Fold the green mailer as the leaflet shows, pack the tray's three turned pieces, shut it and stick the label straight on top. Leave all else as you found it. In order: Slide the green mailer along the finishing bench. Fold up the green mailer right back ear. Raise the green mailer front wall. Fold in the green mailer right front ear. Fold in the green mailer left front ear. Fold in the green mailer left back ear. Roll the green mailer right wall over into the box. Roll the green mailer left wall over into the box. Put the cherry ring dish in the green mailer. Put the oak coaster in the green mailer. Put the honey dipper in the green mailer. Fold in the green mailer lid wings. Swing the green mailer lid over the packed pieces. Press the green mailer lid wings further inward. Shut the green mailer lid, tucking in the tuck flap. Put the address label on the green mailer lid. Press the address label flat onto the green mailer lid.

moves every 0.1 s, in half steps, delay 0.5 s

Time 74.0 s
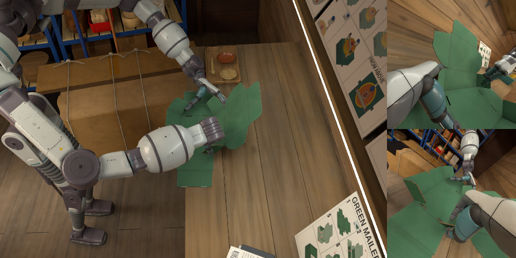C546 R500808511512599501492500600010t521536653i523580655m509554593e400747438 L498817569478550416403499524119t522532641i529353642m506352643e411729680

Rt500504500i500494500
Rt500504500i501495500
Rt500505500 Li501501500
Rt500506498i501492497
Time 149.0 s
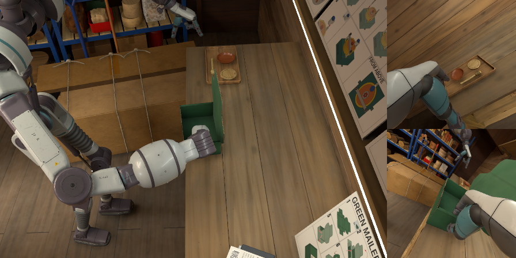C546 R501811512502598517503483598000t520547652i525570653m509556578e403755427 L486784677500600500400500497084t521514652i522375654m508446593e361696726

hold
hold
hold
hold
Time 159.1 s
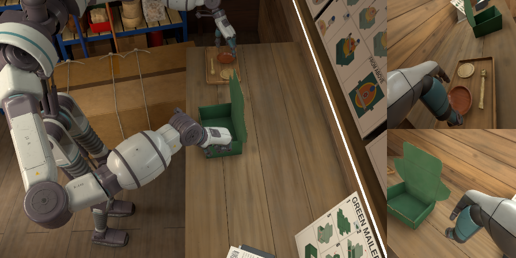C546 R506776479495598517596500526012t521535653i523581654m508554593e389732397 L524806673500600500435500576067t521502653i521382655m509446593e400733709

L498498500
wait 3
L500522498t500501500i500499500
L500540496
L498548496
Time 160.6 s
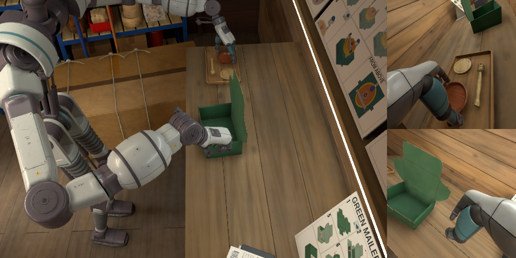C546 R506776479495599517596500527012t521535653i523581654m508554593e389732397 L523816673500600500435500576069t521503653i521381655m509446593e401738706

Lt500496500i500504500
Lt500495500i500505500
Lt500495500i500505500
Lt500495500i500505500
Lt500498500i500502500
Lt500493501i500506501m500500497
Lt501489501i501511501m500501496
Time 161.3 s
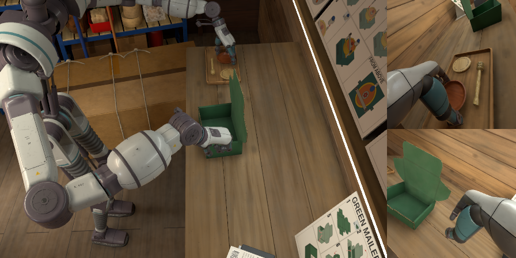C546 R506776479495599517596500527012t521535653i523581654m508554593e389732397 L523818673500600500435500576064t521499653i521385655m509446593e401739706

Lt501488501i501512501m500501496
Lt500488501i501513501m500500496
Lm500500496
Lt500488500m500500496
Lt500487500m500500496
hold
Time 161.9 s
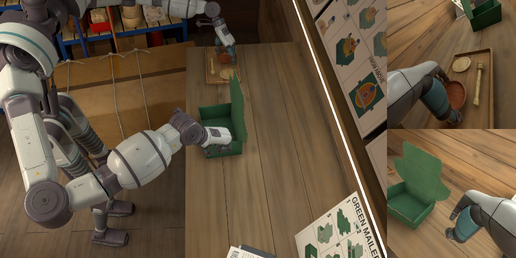C546 R506776479495599517596500527012t521535653i523581654m508554593e389732397 L523818673500600500435500576059t522497653i522387655m509446590e401739706

Lm500500496
L500496500
L500486500m500499497
L500460498e499476512
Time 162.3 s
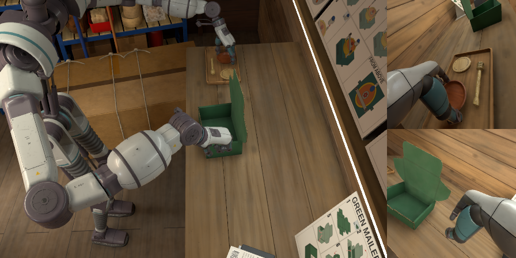C546 R506776479495599517596500527012t521535653i523581654m508554593e389732397 L523818673500600500435500576059t522496653i522388655m509446584e401739706

L497436492e495464518
L490430467
L477442437500498502500
L467464410
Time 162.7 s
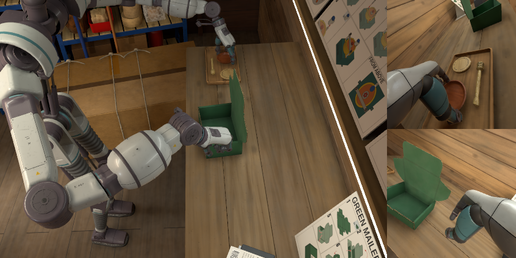C546 R506777479495599517596500527012t521535653i523581654m508554593e389732397 L523817673500600500435500576059t522496653i522388655m509446580e401738706

L467474398498498500500
L464484390498498500500
L464484390498496500500
L464482390
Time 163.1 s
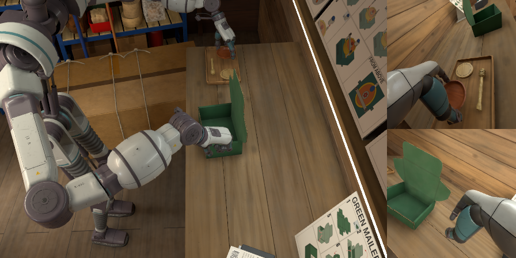C546 R506776479495599517596500527012t521535653i523581654m508554593e389732397 L521805667500600501434500576059t521496653i522388655m509445579e399732710

L464482392498498500500
L464484392500498500500e515508491
L464484390
L464482390498498500500
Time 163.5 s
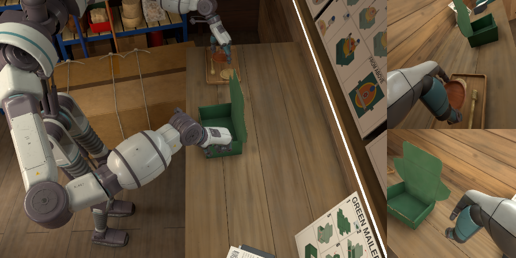C546 R506777479495599517596500527012t521535653i523581654m508554593e389732397 L516801648500600501433499574059t521496653i522388655m509445579e397731711

L464482390
L464484392498496502500
L468486388
L476486387
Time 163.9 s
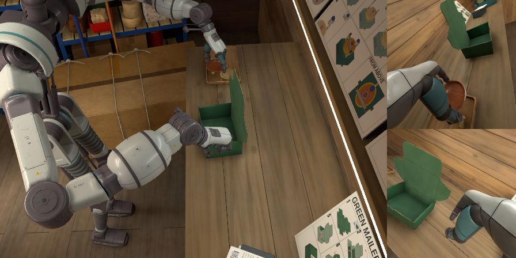C546 R506776479495599517596500527012t521535653i523581654m508554593e390732397 L508797627500600501431499573059t521496653i522388655m509445579e400733709

L486490385500498500500
L498494386
L508496385
L516500387e566542419
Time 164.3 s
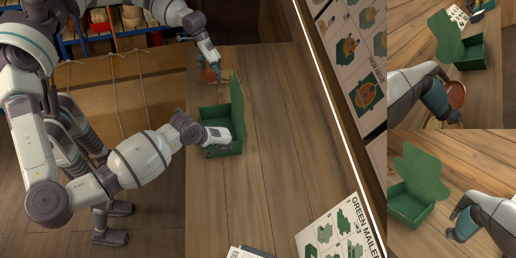C546 R506776479495599516596500527012t521535653i523581654m508554593e390732397 L501794605499600500430500571059t521496653i522388655m509445579e405740703

L518502384e566538413
L522500386e562534409
L522500386e557532406
L522502386
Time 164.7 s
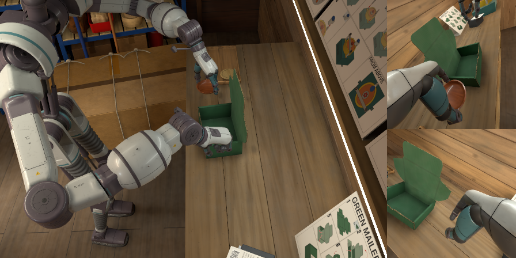C546 R506776479495599516596500527012t521535653i523581654m508554593e390732397 L500792579499600500429499570059t521496653i522388655m509445579e417750690

L520504386
L522504388500498498500
L521512396
L517538429
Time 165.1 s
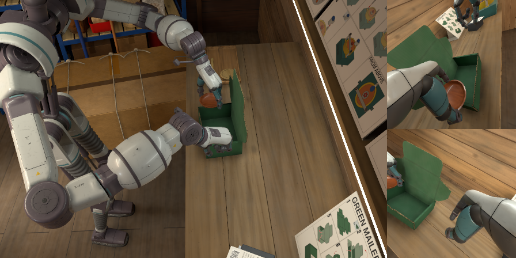C546 R506776479495599516596500527012t521535653i523581654m508554593e390732397 L504792556499600500429499570059t521496653i522388655m509445579e430757672

L511568463
L507588491
L506588502e478526498
L504572506
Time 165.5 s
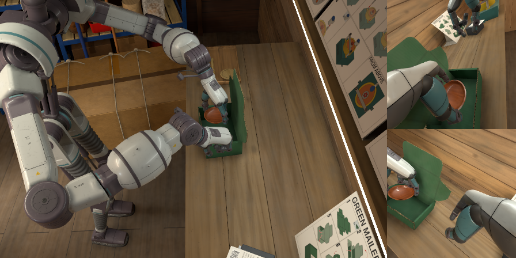C546 R506776479495599516596500527012t521535653i523581654m508554593e390732397 L509794534499600500428499570059t521496653i522388655m509445579e439762652

L502556504
L502542502
L500534500
L500522500
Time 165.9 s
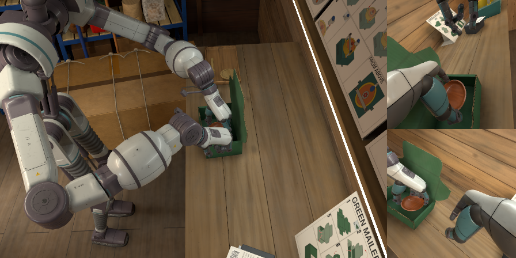C546 R506776479495599517596500527012t521535653i523581654m508554593e390732397 L511808529499600500428499570059t521496653i522388655m509445579e438767646

hold
L500504502
hold
hold
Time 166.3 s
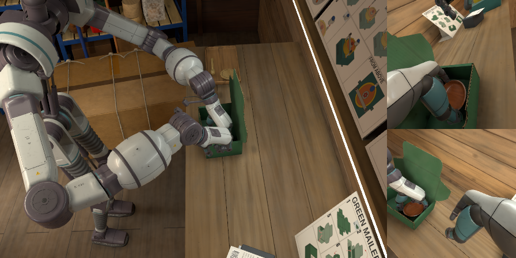C546 R506776479495599517596500527012t521535653i523581654m508554593e389732397 L511818529499600500428499570059t521496653i522388655m509445579e435770646

L500502500t500494500i500506500
L500500500t500501500i500500501
Li500499500
hold
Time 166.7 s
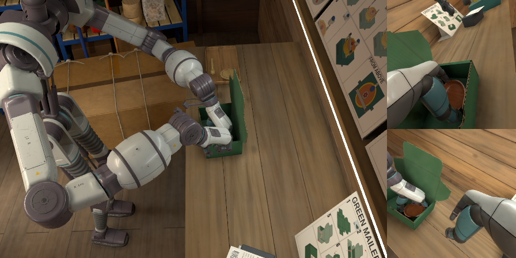C546 R506777479495599517596500527012t521535653i523581654m508554593e389732397 L511818529499600500428500570059t521496653i522388655m509445579e435770646

Lt500500501i500499500
L500494500t500501500
L498466502t500503500i500497500
L496432506
L495402508m500500501
L491396513t500498500i500501500m500501514e525462518
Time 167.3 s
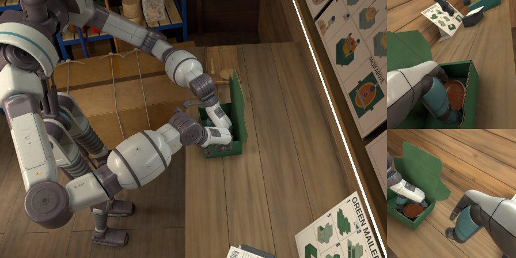C546 R506776479495599517596500527012t521535653i523581654m508554593e390732397 L511818529500600500428500570062t521498653i521386655m509445579e435770646

L488408535t500495500i500504500e517460539
L487432563500504502500t500496500
L485462593500506502500t500499500i500499500
L484482609500506502500t500496500i500503500m500500499
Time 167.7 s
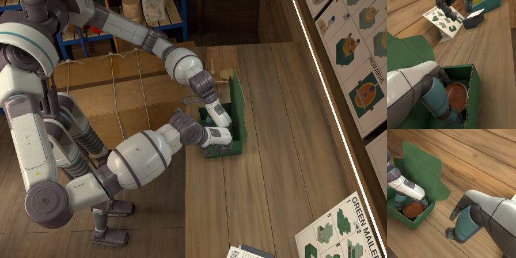C546 R506776479495599517596500527012t521535653i523581654m508554593e389732397 L511807530500600500428500570066t521501653i521383655m509445579e437767648

L482494618500506502500t500499500i500501500m500499500
L480498616500506502500t500498500
L482496614500506500500t500501500i500501500m500500501
L482498614500506502500i500501500
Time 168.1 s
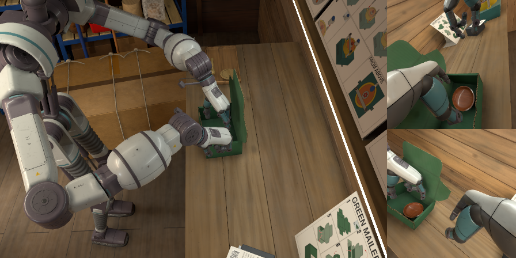C546 R506777479495598517596500527012t521535653i523581654m508554593e389732397 L508793538500600500429500571060t522497653i521386655m509446593e437760659

L486496615500506502500
L490500617500506502500
L502502614500508500500e449448574
L518508613500508500500
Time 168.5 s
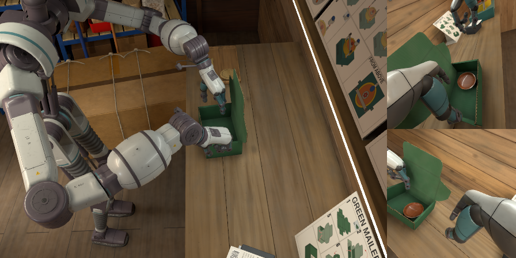C546 R506776479495598517596500527012t521535653i523581654m508554593e389732397 L504791563500600500433500574058t522495653i521387655m509445593e426754678

L538512608500510502500
L552516603500512502500
L559516598500512500500
L559520598502512500500
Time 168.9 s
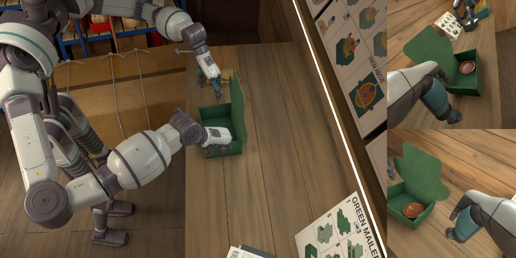C546 R506776479495598517596500527012t521535653i523581654m508554593e389732397 L502791586501600500436501577058t522495653i521388655m509446593e414745695

L557520596502512500500
L557522596500512500500
L549530599500510500500
L539540597502508500500
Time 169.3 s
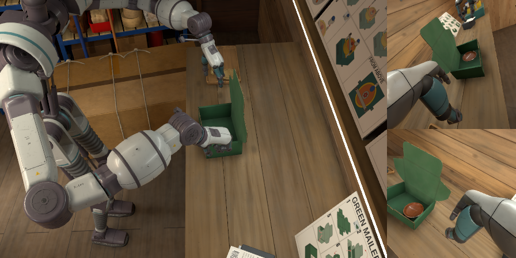C546 R506776479495599517596500527012t521535653i523581654m508554593e389732397 L511793607500600500443500582058t522495653i521388655m509446593e410739701

L526544586502506500500
L519540571e498500500
L509526541
L503508518
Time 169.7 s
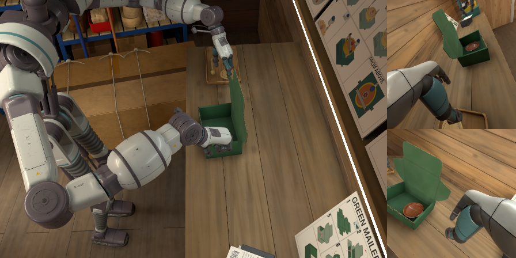C546 R506776479495599517596500527012t521535653i523581654m508554593e390732397 L522798627500600499450501586058t522495653i521388655m509446593e411739701

hold
hold
hold
Lt500501500i500499500
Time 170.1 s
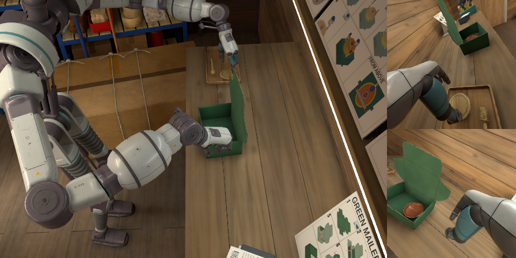C546 R506776479495599517596500527012t521535653i523581654m508554593e390732397 L526806642500600499452500588058t522495653i521388655m509446593e411739700

Lt500505500i503494500m499499513
Lt500510500i507492501m498487538
Lt500511500i510486499m499452555
Lt500511499i507492500m501429543
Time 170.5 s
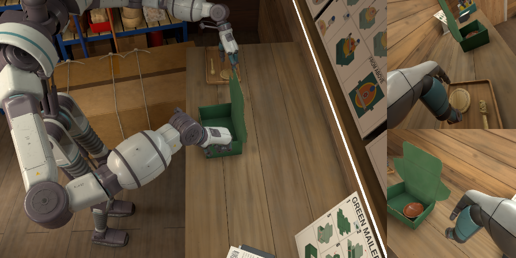C546 R506776479495599517596500527012t521535653i523581654m508554593e390732397 L526805642500600500452500588058t522495653i521388655m509446593e411739701

Lt500508498i505495499m502441519
Lt500505499i503496499m502473504
Lm501490500
hold
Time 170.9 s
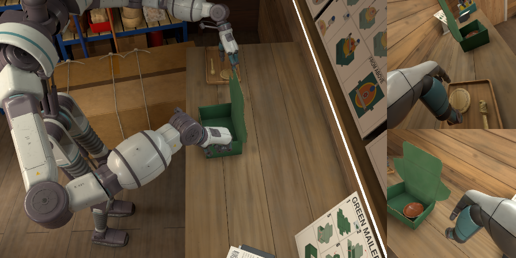C546 R506776479495599517596500527012t521535653i523581654m508554593e390732397 L526805642500600500452500588081t521505653i528378655m507430635e411739701

hold
L500514500500494500500t500497501i500506501m500503499
L500526498500488500500t500494501i500510501m500507499
L500532498500488500500t500491501i500511500m500510500
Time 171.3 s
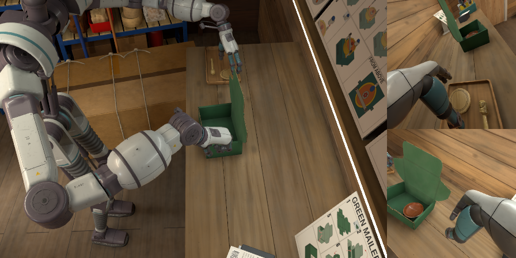C546 R506776479495599517596500527012t521535653i523581654m508554593e390732397 L526805642500600500452500588119t521514652i534370654m509373655e411739701

L502528498500490498500t500490501i500510500m500510501
L502528500500492498500t500490500i500504500m500506500
L500530500t500496500i500504500m500505500
L500528500t500497500i500502500m500504500
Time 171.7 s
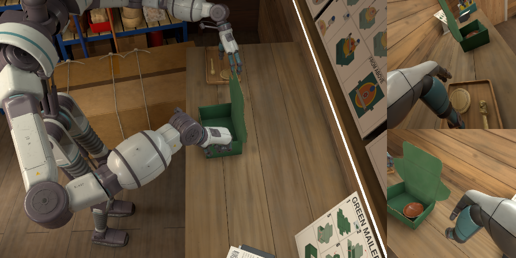C546 R506776479495599517596500527012t521535653i523581654m508554593e390732397 L526807642500600500450500587118t521512652i534374655m509372654e410740700

L500526500i500502500m500502500
L498526502t500494501i499504501m500503500
L498524502t500489501i499506501m500505500
L500522502506500504500t500489501i499507501m500505500
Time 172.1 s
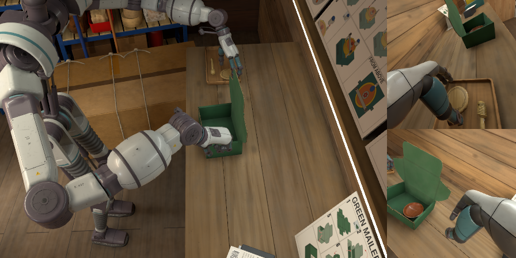C546 R506776479495599517596500527012t521535653i523581654m508554593e390732397 L526813641500600500444500583094t521499654i534385655m509383655e409742700

L500522502t500492500m500504500
Lt500508499i500499500m500497500
L498512504510500505500t500508499i499500500m500499500
L496494504515500507500i500502500m500499500
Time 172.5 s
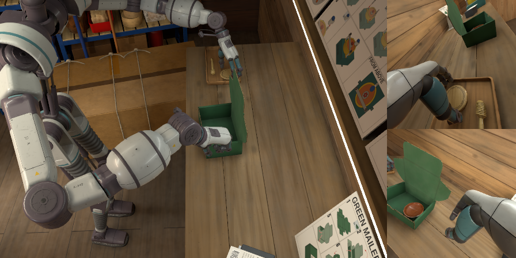C546 R505777479495598517596500527012t521535653i523581654m508554593e389732397 L526815641502600497444504583085t521493654i534387655m509388655e408743699

L498486502515498507500i500504500
L502486502i500506501
Li500502500
L498498500
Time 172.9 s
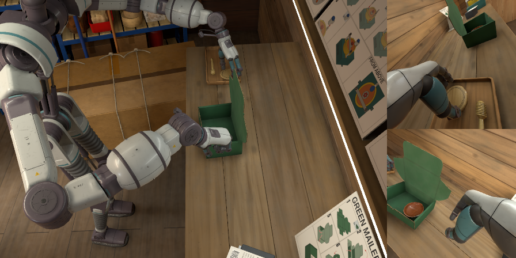C546 R505777479495598517596500527012t521535653i523581654m508554593e390732397 L526815641502600497444503583085t521493654i534386654m509389655e408743700

Li500499500
hold
hold
hold
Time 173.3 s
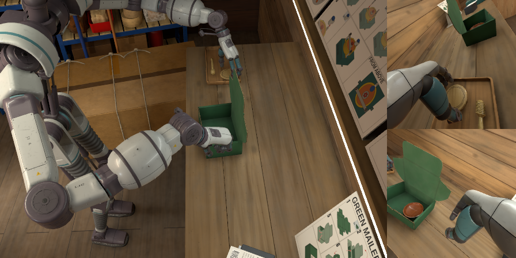C546 R506776479495599517596500527012t521535653i523581654m508554593e390732397 L526813642499600503443497582084t521495654i534390655m509389655e410741700

hold
L500502500
L500508500
L500512500
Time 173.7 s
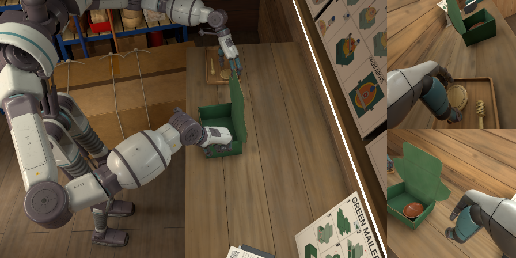C546 R506776479495599517596500527012t521535653i523581654m508554593e390732397 L526812642499600503443497582085t521495654i534390655m509389655e410741700

L500514500
L500512500
L498514500
L498514500
L500514500
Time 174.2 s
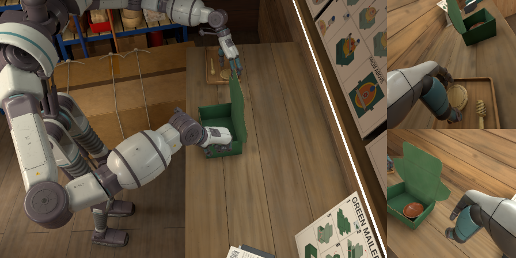C546 R506776479495599517596500527012t521535653i523581654m508554593e390732397 L526814642499600503443496582085t521495654i534390655m509389655e410742700

L500512500
L500512498
L500510500
R500500500 L500500500m500499500
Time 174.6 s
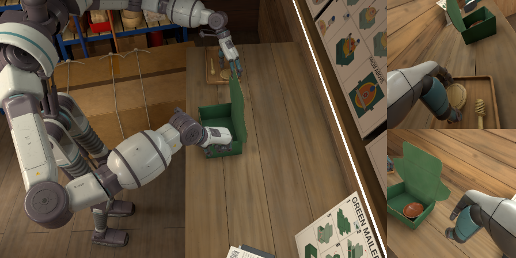C546 R506776479495599517596500527012t521535653i523581654m508554593e390732397 L525816642498600503443496582085t521495654i534390655m509389655e410743699

hold
hold
hold
hold
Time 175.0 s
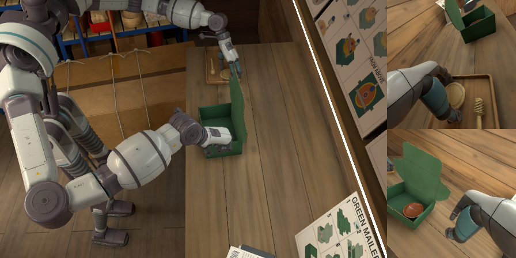C546 R506776479496599517596500527012t521535653i523581654m508554593e390732397 L525817642499600503443497582084t521495654i534390655m509390654e410743699

hold
L500502500498502500500
L500504502494502498500
hold
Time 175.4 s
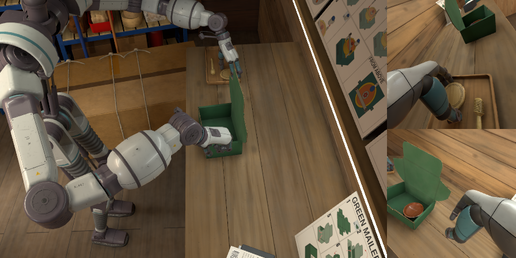C546 R506776479495599517596500527012t521535653i523581654m508554593e390732397 L525817642499600503443497582085t521495654i534390655m509390654e410743699

L500504502
hold
hold
Lt500498500i500501500m500502500
L500506500t500493500i500503500m500504500
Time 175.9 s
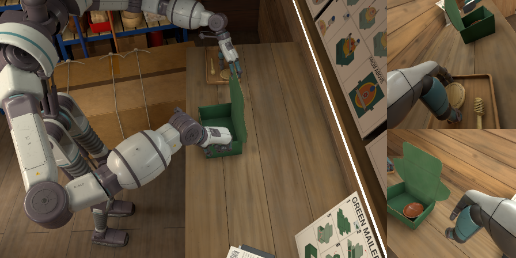C546 R506776479495599517596500527012t521535653i523581654m508554593e390732397 L525818642499600501444499583085t521495654i534390655m509389654e409744699

L500510500t500489500i500505500m500506500
L500516500m500504500
L500518500t500495500m500503500
Lt500494500i500503500m500503500
L498520500t501490500i500505500m500505500
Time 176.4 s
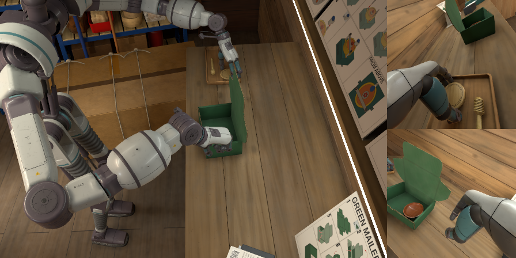C546 R506776479495599517596500527012t521535653i523581654m508554593e389732397 L526818642500600501444499583081t521493654i534391655m509391654e409744699

hold
Lt501488500i500506500m500506500
hold
hold
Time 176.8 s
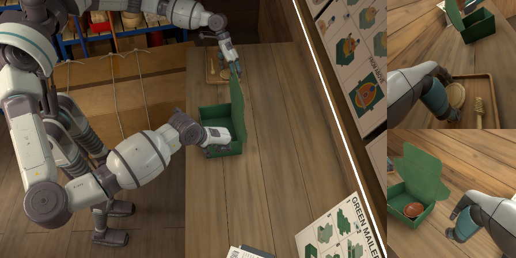C546 R505776479495598517596500527012t521535653i523581654m508554593e389732397 L526818642500600501444499583079t521493653i534393655m509393654e410744698

hold
L498518500
L498512500
L498508500
L500504500
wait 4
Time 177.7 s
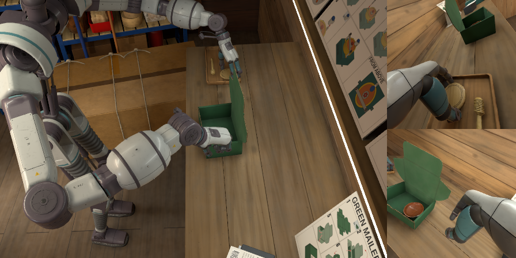C546 R506777479495598517596500527012t521535653i523581654m508554593e390732397 L526818642500600501444499583077t521492653i534394655m509395654e409744699

hold
L500498500
L498496500t500488500i499506500m500506500
L500492500
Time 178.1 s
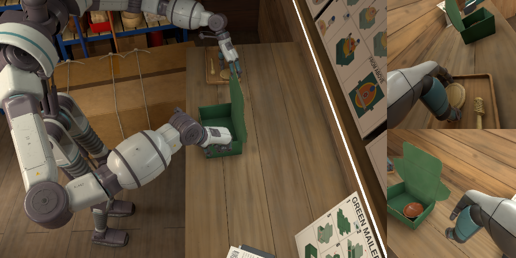C546 R506776479496599517596500527012t521535653i523581654m508554593e390732397 L526818642500600501444499583076t521491653i534394655m509395654e409744699

L498488500
L498482502t501496500i500503500m500503500
L498478502t501495500i500504500m500504500
L500484502t500495500i500505500m500505500
L500494500t500494499m500505499
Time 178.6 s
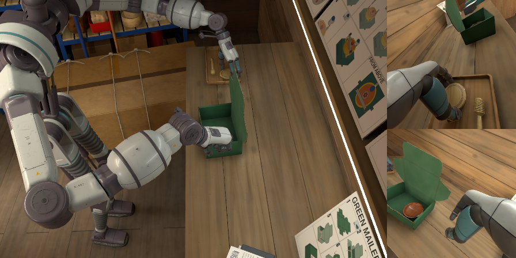C546 R506776479496599517596500527012t521535653i523581654m508554593e390732397 L526816642500600501444499583072t521489653i534395655m509396655e409744699

L500502500t500501500i500501500m500502500
Lt500499500i500503500m500503500
Lt500497500i500505500m500504500
R500500500 Lm500505500
